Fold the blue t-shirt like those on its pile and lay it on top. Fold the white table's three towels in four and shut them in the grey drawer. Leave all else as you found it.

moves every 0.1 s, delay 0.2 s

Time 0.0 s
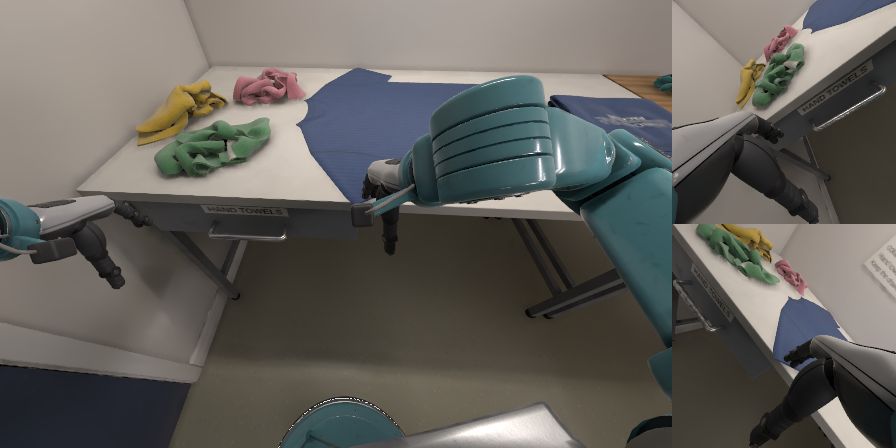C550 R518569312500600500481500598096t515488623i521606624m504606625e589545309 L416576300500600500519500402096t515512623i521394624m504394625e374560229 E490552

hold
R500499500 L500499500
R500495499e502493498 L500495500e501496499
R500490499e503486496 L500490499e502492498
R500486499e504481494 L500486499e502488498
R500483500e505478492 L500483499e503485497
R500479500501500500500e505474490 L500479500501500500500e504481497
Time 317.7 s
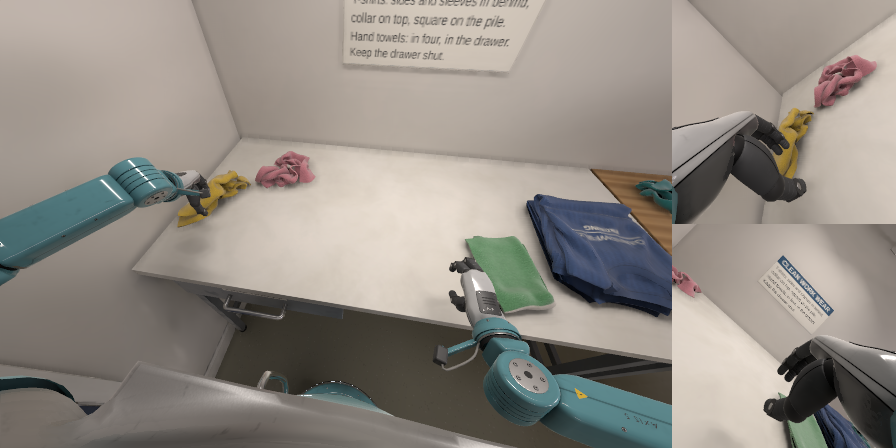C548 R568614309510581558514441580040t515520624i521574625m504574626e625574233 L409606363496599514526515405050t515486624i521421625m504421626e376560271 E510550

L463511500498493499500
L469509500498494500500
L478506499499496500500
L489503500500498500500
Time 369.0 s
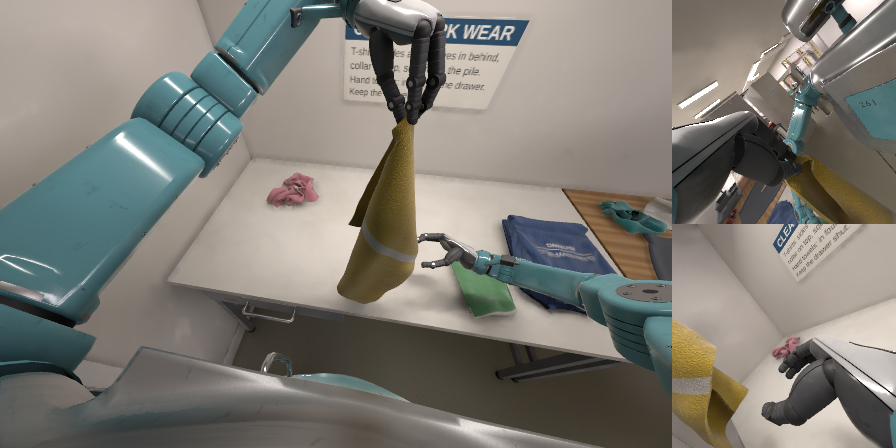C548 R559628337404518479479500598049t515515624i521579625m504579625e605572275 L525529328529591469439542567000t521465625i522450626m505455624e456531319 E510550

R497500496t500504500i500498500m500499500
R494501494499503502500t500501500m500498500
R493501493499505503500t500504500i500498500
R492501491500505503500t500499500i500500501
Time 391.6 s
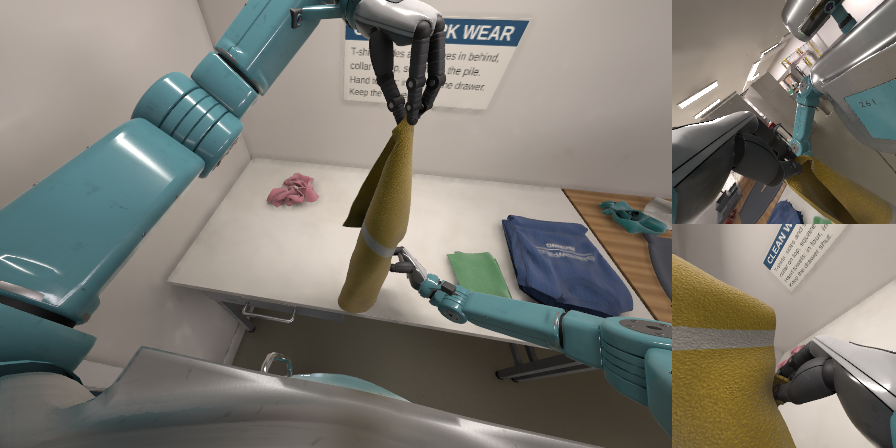C548 R526627331400500504504500600000t515537626i522553626m503550627e605581266 L525529328529591469439542567000t521465625i522449626m505455624e456531319 E510550

Rt505543477i496474486m501486491
Rt504542478
hold
hold
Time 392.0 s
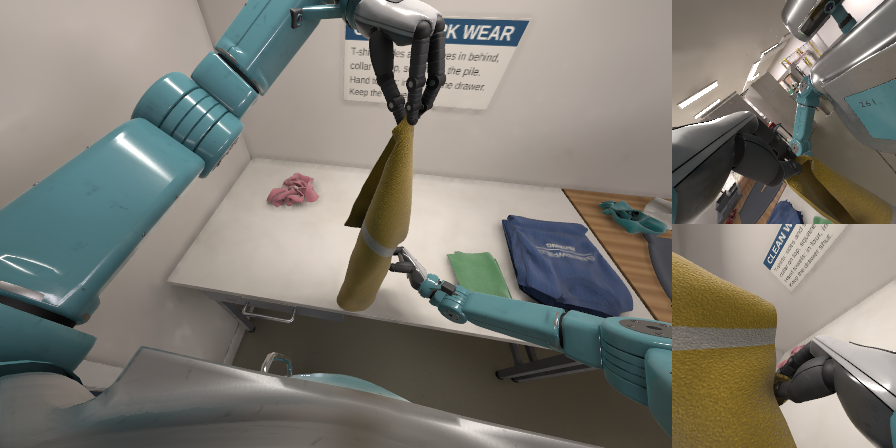C548 R526627331400500504504500600000t516540626i522552626m504549626e605581266 L525529328529591469439542567000t521465625i522449626m505455624e456531319 E510550

hold
hold
hold
hold
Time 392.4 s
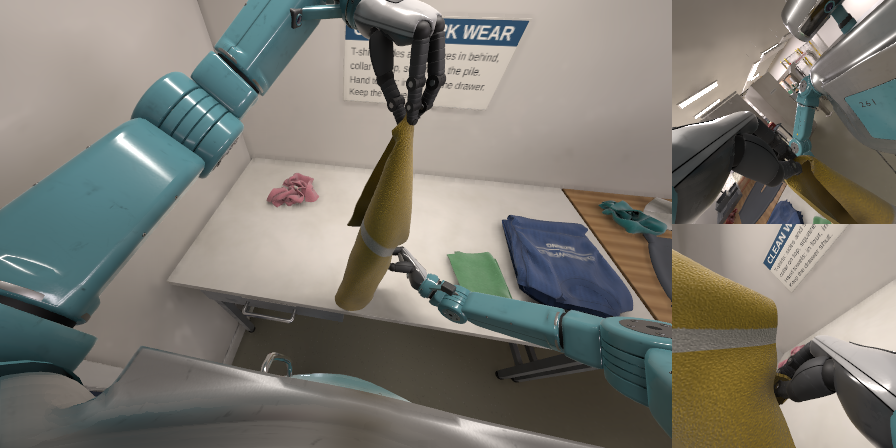C548 R526627331400500504504500600000t516541626i522552626m505549626e605581266 L525529328529591469439542567000t521465625i522449626m505455624e456531319 E510550

hold
hold
hold
hold
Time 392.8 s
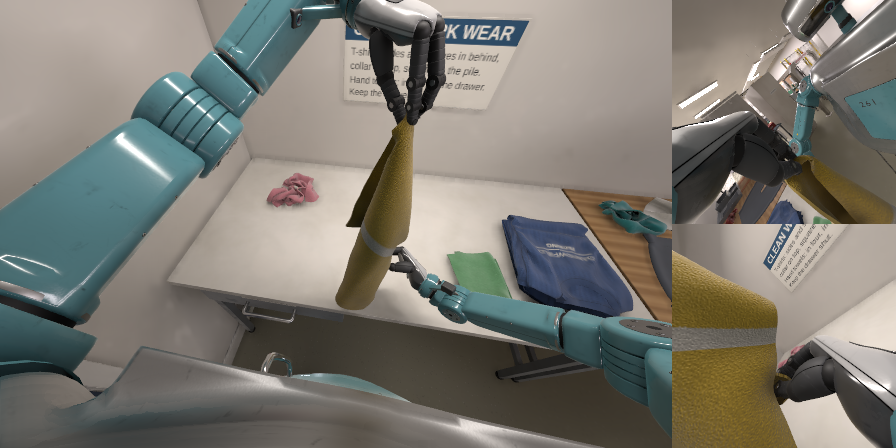C548 R526627331400500504504500600000t516541626i522552626m505549626e605581266 L525529328529591469439542567000t521465625i522449626m505455624e456531319 E510550

hold
hold
hold
hold
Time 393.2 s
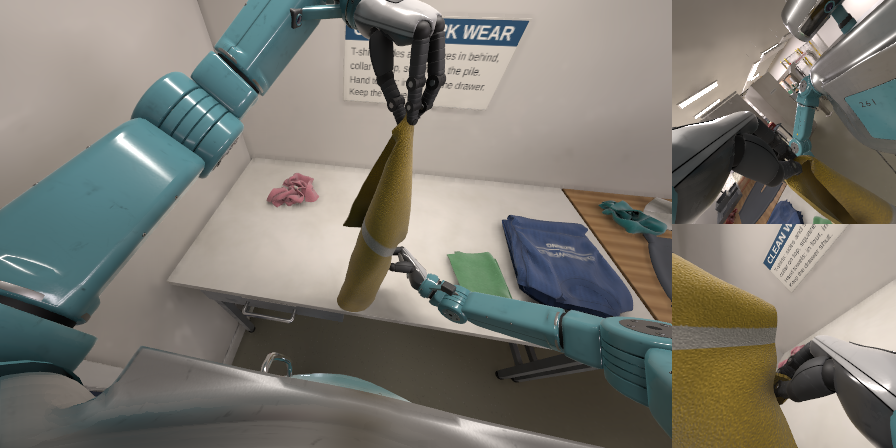C548 R526627331400500504504500600000t516541626i522552626m505549626e605581266 L525529328529591469439542567000t521465625i522449626m505455624e456531319 E510550

hold
Rt504539480i496476488m500488493
Rt502522490i498490495m500500497
Rt499494498i499515501m499512499
Rt499479499i499521500m499525501
Rt499473499i499523499m499522500
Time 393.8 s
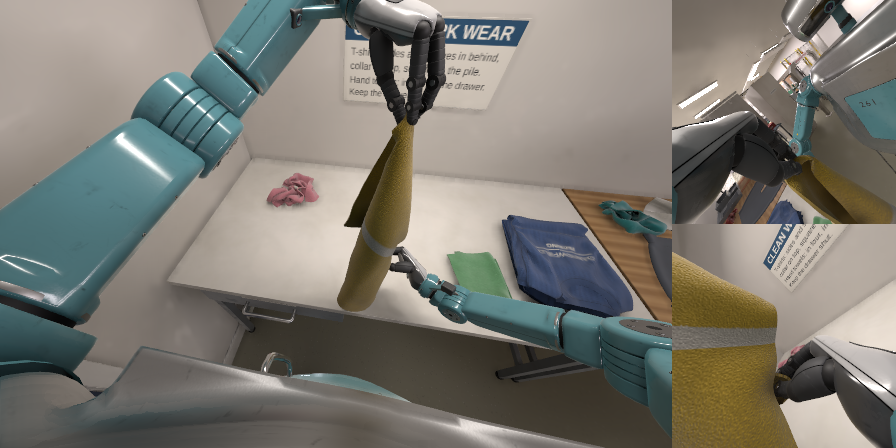C548 R526627331400500504504500600000t516540625i522554626m505551625e605581266 L525529328529591469439542567000t521465625i522449626m505455624e456531319 E510550

Rt499478500m500518500
Rt500491499i500507499m500508499
Rt500499500i500501500m500503500
Ri500499500
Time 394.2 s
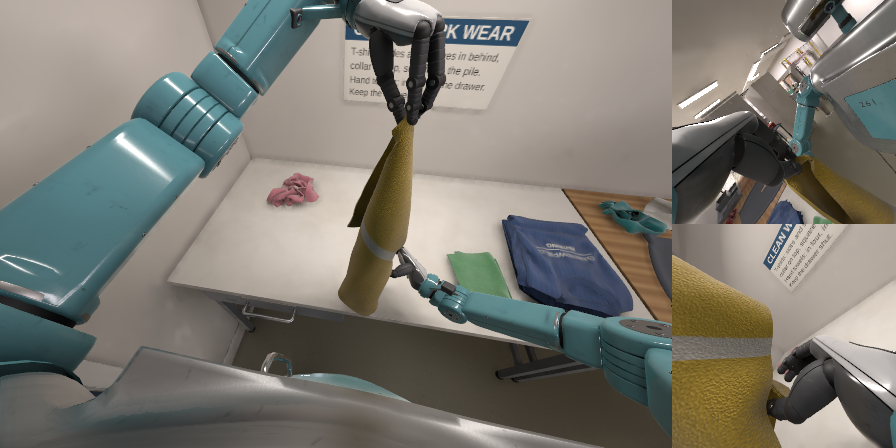C548 R526627331400500504504500600041t515518624i521576626m504573625e605581266 L525529328529591469439542567000t521465625i522449626m505455624e456531319 E510550

hold
hold
hold
hold
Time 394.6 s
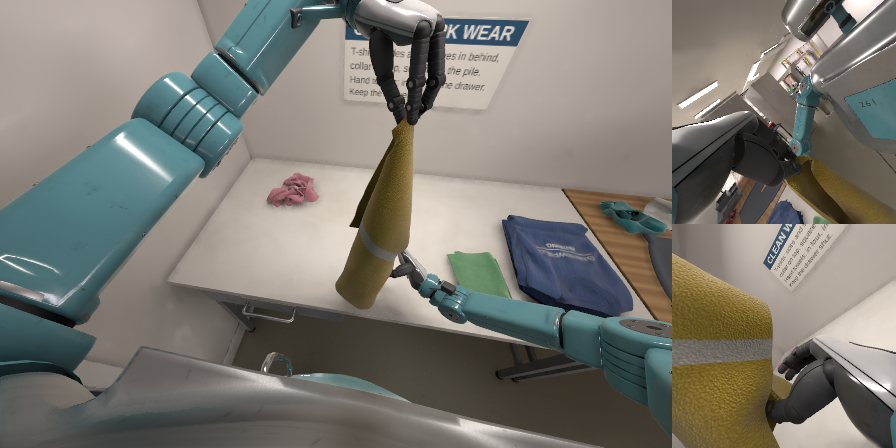C548 R526627331400500504504500600045t515517624i521577625m504576625e605581266 L525529328529591469439542567000t521465625i522449626m505455624e456531319 E510550

hold
hold
hold
hold
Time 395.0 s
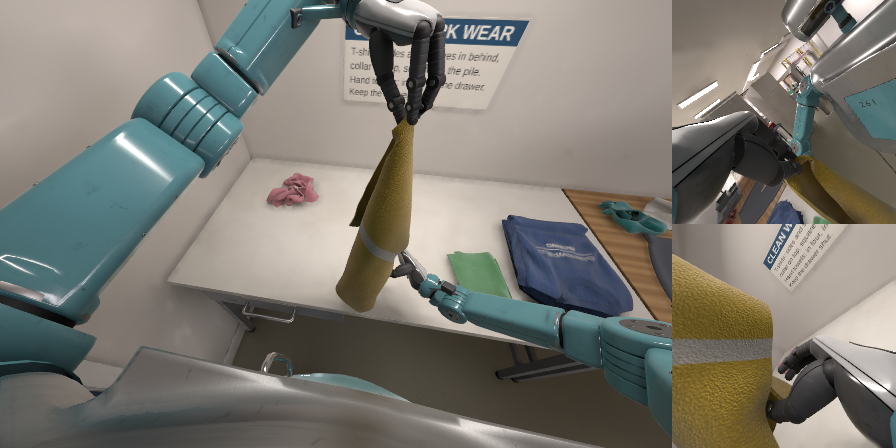C548 R526627331400500504504500600045t515517624i521577625m504576625e605581266 L525529328529591469439542567000t521465625i522449626m505455624e456531319 E510550

R503500498t500495500i500505500m500505500
R507501496t500494500m500506500
R512501494i500505500
R516501493
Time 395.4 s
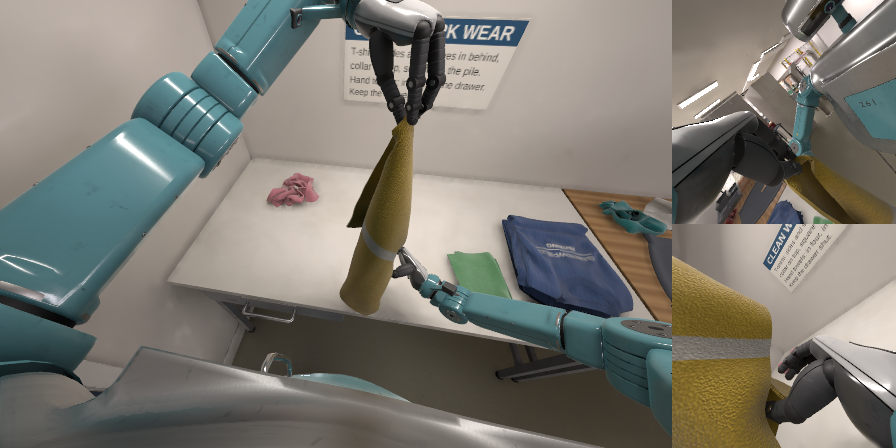C548 R527627331400500504504500600048t515515624i521579625m504579625e606581266 L525529328529591469439542567000t521465625i522449626m505455624e456531319 E510550

R518501494
R518501495
R518501496
R518500496
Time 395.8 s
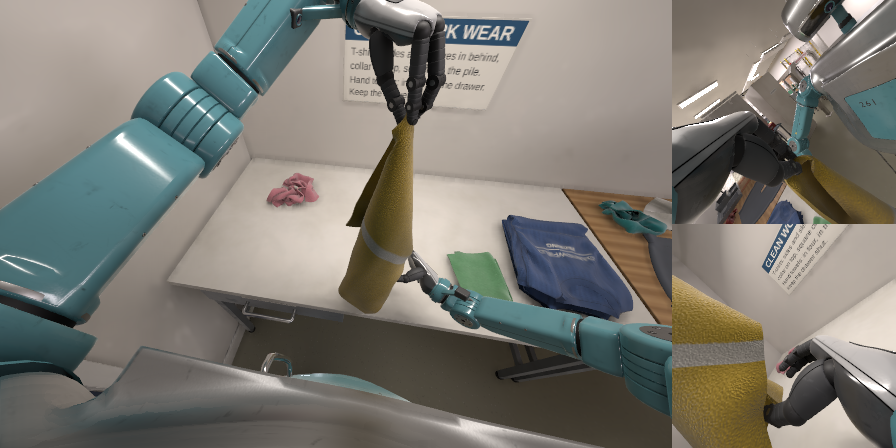C548 R532628329400500504504500600056t515511624i521582625m504582625e609580263 L525529328529591469439542567000t521465625i522449626m505455624e456531319 E510550

R519500498
R519500499
R520500500
R520500501
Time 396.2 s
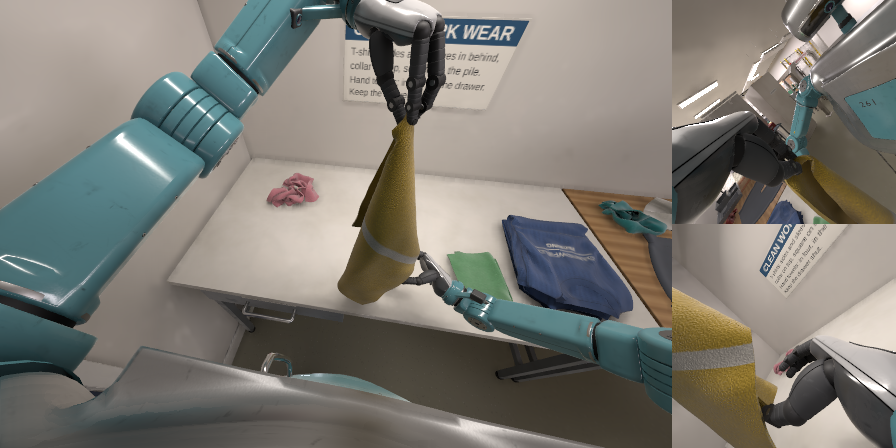C548 R541628327400500504504500600056t515511624i521582625m504582625e612578262 L525529328529591469439542567000t521465625i522449626m505455624e456531319 E510550

R519500501e504494502
R518500501
R517500501 L500500500499500500500e496497500
R516500501 L500500500499499500500e494496501
